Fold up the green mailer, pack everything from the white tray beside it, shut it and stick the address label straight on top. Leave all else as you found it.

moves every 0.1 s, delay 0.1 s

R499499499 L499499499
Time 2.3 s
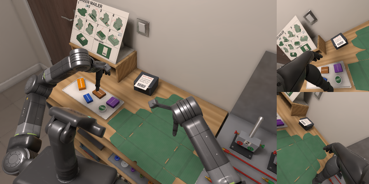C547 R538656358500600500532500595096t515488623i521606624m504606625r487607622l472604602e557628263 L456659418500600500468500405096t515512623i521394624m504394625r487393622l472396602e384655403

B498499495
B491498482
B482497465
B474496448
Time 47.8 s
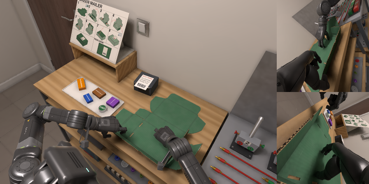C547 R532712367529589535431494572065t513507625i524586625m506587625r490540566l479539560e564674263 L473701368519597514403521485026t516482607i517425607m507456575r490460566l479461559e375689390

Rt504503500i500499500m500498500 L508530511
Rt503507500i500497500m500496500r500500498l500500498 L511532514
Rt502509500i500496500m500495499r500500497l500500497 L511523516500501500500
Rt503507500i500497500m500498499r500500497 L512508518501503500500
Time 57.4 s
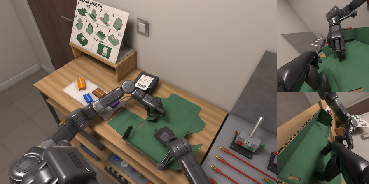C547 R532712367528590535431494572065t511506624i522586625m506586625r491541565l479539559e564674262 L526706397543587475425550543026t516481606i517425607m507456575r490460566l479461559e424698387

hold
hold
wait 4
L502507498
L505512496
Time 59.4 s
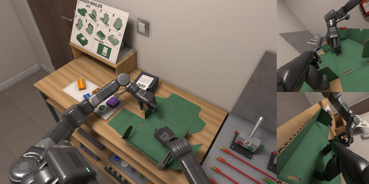C547 R532712367528590535431494572065t511506624i522586625m506586625r491541565l479539559e564674262 L515703405536591477424542548026t517482607i517425607m507456575r490460566l479461559e421692390

hold
hold
R502510499 L500500500501501501500t500499499
R502505499t504501501i502502501m500502500 L500502501504501506500t500494499i500506500
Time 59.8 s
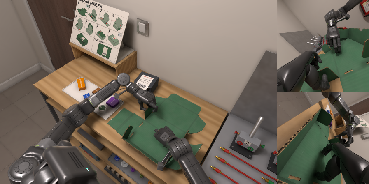C547 R532712367528590535431494572065t511506624i522586625m506586625r491541565l479539559e564674262 L515703405536591477423542548026t517482607i517425607m507456575r490460566l479461559e421692390

R501500500t504497501i502505501m500505500r500499501 L500504503508501512500t501491500i501508501
R495494502499500500500t503492501i501508501m500509500l500500501 L501505504510501515500t500496499i501504499m500500499r500500499l500500499
R488490504t502491500i501510500m500508500 L500506504511502516500t500502500i500501500m499500500r499500500l501500500
R483490505500501499500t502492500 L499506504511502516500t500499500i500503500r499500500
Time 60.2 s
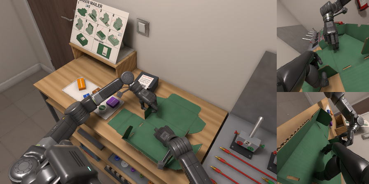C547 R531712368528590533431495572076t514502625i523592626m506592625r491540566l479539559e564674263 L515706407522597486419526553016t517475606i517431607m507456574r490460566l479461559e424687389

R483496504t501497500 L498505503511502515500r500500501l500500501
R489506503m500501500 L499503502507501511500t500496500
R496513501t500501500
R500516501 Lt500494498i501507497m501500498r500500498l500500498
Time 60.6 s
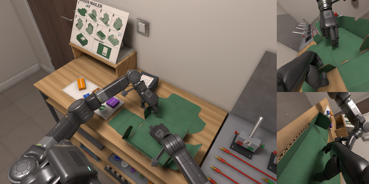C547 R526711369529590533432495573084t515497625i524596626m506596625r491540566l479539560e563673267 L514707409504600497418506557014t517474606i517434608m506456574r490460566l478461560e430680388

R501516501 Lt500499500i500501500m501500500r500500499l501500500
R502515501 Li500502500
R503515501 Lt501495498i501505498m500500498r500500498l500499499
Rt504503501 Lt501500500i500499500m500500501r500500501l500499500
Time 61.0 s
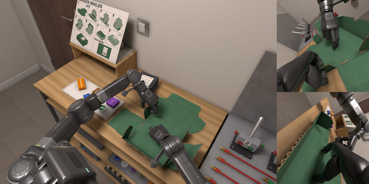C547 R526712369529589534432494573085t512496624i522595626m506596625r491540566l479539560e563674267 L514707408504600497418505557010t517472606i518437607m507456574r490460565l479461560e431680387

Rt505504501 Lt500500501
Ri502501500 Lt500503502l500501501
Rt506505501i503501500 Lt500501501i500504501
Rt507505501 Li500504501
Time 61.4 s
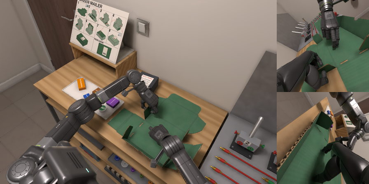C547 R526712369529589534432494573085t512495624i522595626m506596625r491540566l479539560e563674267 L514708408504600497418505557010t518471607i518436607m507457575r490460566l479461560e432680387

Rt507506501 Li501505501
Ri503501500 Li501505500
Rt507506502 Li501505500
Rt508507502 Li501506500
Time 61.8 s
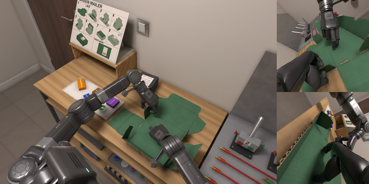C547 R526712369529589534432495573085t513496624i523596625m506596625r491540566l479539560e563674267 L514707408504600497418505557006t518471607i519442608m507457575r490460566l478461560e432680387

Li500505500
Rt508508501i503502499 Lt500498499i500501499
Lt500494498i500503497m500500498r500500498l501499499
Lt500495500i500502500m499500500r500500499l501500500
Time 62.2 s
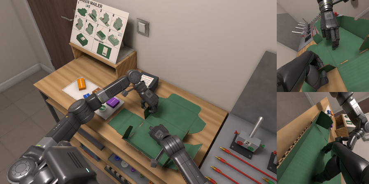C547 R526712370529589534432495573085t514496624i524596625m506596625r491540566l479539560e563674267 L514707408504600497418505557003t518470606i519447608m507457575r490460566l478461560e432680387

Rt509509502i502501500 L499499500t500498501i500500501r500500501
R502515500499499501500 L499498498t500498499i500501500m500500499r499500500l500500499
L497497496t501495497i501504497m500500497r500500497l500500498
Ri502501501 L496496494t501493495i501507495r500500497l501500497
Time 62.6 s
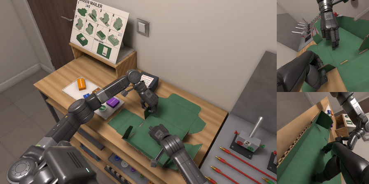C547 R526712370530589533432496573085t514496624i524596625m506596625r491540566l479539560e563674267 L514707408504600497418505557000t517467607i519448607m506456574r490460566l479461559e431680387

Rt509510501 L494494493m500500497r500500497l501500497
L494494492t501491496i501506497m500500497r500500497
Rt509510501 L493494491m500500497l500500498
L493495490m500500497r500500497l500500498
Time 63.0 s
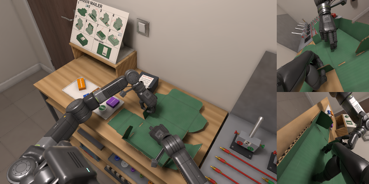C547 R526712370529589534431495573085t515497624i524597626m506596625r491540566l479539560e563674267 L512706406504600497418505557000t516465607i520451606m506454571r490460561l479461556e428681389

Rt509510501i501500500 L493496490t503491495m500500497l500499498
L493497490t504491495m500500497r500499497l500499498e487501504
L492497490m500500497l500499498
Rt509511502 L492498490
